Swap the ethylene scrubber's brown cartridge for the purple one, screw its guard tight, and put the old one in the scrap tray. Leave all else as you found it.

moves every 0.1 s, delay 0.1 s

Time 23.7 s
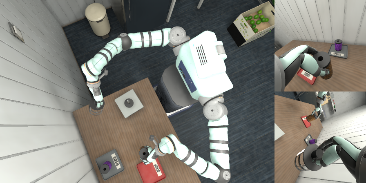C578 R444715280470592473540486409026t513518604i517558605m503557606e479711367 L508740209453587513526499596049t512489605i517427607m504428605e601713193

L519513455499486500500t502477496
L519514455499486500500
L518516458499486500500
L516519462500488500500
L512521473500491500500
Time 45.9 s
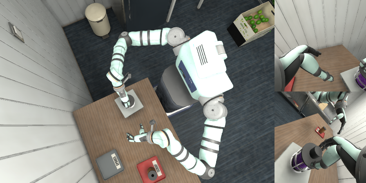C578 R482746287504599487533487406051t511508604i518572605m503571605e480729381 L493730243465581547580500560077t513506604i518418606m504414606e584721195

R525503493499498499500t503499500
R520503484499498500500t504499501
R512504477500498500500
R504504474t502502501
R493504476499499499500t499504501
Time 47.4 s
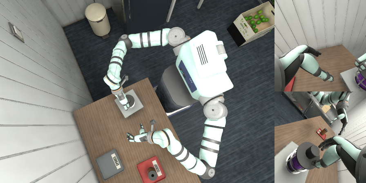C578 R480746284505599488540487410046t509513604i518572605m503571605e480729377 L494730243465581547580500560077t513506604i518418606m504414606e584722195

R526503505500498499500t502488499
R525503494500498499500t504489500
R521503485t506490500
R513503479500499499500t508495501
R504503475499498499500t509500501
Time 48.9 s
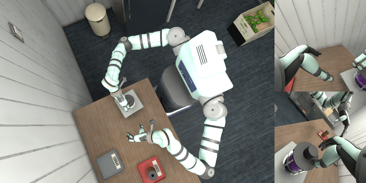C578 R479747282506599488547487413046t512513604i518572605m503571605e480729373 L493730243465581546580500560077t513506604i518418606m504414606e584721195

R522503513500498500500t498489500
R525503505500498499500t502489500
R525503494500498499500t505491501
R521503485t507494501
R513503478499498499500t509498501
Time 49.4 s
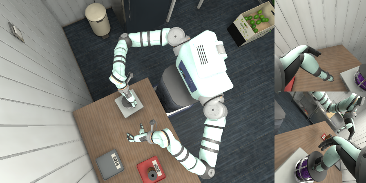C578 R491747286506599489551487415057t505502603i518572605m503571605e480730378 L493730243465581546580500560077t513506604i518418606m504414606e584722195

R504504474499498499500t507503501
R492504476t503506501
R483504480499498499500t499508501
R475504489t495508500
R470504500499498500500t490504500
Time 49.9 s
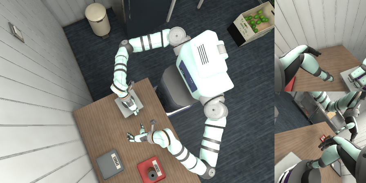C578 R491747274507599490553488416054t522504605i518572605m503571605e481729365 L494730243464581546580500560077t513506604i518418606m504414606e584722195

R472504512498498500500t491499499
R479503521498498499500t492496499
R490503526499498499500t493494499
R499503528500498500500t493492500
R506503524500498500500t495491500
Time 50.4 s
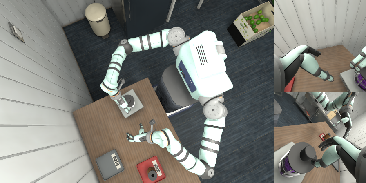C578 R479747279508599489555487417045t513513604i518572605m503571605e480729369 L493730243465581546580500560077t513506604i518418606m504414606e584722195

R509502518500498500500t497489500
R507500509504499503500t499488500
R503499503508500506500t501488500
R502498501506500504500t502492500
Rt504502501
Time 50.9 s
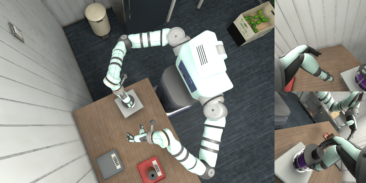C578 R482747287502600495557495418055t508504604i518572605m503571605e479727374 L493730243465581547580500560077t513506604i518418606m504414606e584722195

Rt504505501
R501498501
R501499501t501503500
R501503500502500501500
R501506500503501502500
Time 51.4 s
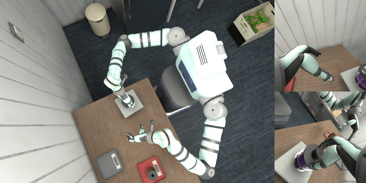C578 R482747287501600497557497418053t513506605i518572605m503571605e479726374 L493730243465581546580500560077t513506604i518418606m504414606e584721195

R502507501502505501500
R501510501501510500500t500501500
R500511501501515500500
R499511501501519500500t502502500m501501501e501508510
R499510501501521501500m501502501
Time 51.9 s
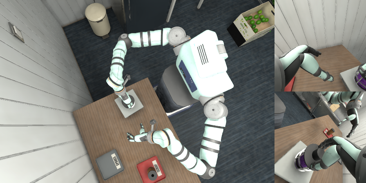C578 R483748286500600499545499411052t511505604i518571605m503571605e479725375 L494730243465581546580500560077t513506604i518418606m504414606e584722195

R500510501501522501500t503503501
R500510502501522500500t503503501i499501500
R500510501501521500500t505503501
R499511501501521500500
R499511501501522499500t508503501i498502500
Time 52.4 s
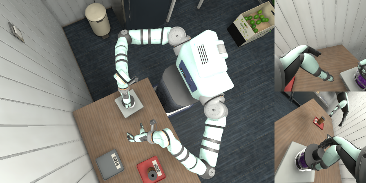C578 R483748286499600499507499400052t508506604i519571605m504571605e479723380 L494730243465581546580500560077t513506604i518418606m504414606e584722195

R499510502501523499500t510504501
R498510502501523500500t512504501
R498511501500523500500t512503501m498501502
R499511501500523500500t512503501
R500511502500523499500t513503501i499501501
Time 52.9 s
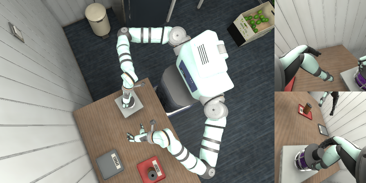C578 R483748286499600500467500406053t508507604i517572605m505572605e479718380 L494730243465581546580500560077t513506604i518418606m504414606e584722195

R500511501500523499500t514503500m498501501
R501511501500522499500i501499500m497500501
R501511501500522500500t503504500i501498500m499499500e500498488
R501511501500523500500t500509500i501493500m500496500
R501511501500521499500t499511500i500492500
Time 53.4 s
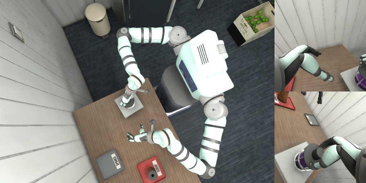C578 R482748287499600500432499427052t514508604i517573605m503572605e479712376 L494730243465581546580500560077t513506604i518418606m504414606e584722195

R500510501500513500500t502508500i500494500m500497500
Rt504505500i499496500m500498500
Rt504503500i499498500
Rt504501500i499499500
Rt503500501i499500500m500501500
